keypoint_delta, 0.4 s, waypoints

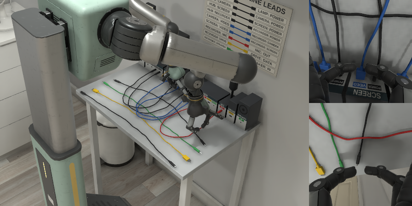R 215 1094 1253, 20 98 -9, 76 -10 64, 14, tips 0 -17 129, 23 103 129, 0 15 130, -23 103 129. L 136 1126 1576, 18 98 3, -67 10 74, 15, tips 0 17 128, 23 -100 131, 0 -15 130, -23 -100 132. Base. Camera 1156, 1 61 79, 100 -2 0

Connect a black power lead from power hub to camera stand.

R500500500497501498504500503t500500500i500500500m500500500r500500500 L474462492501500497496501505t500500501i500496497m500500500r500496496
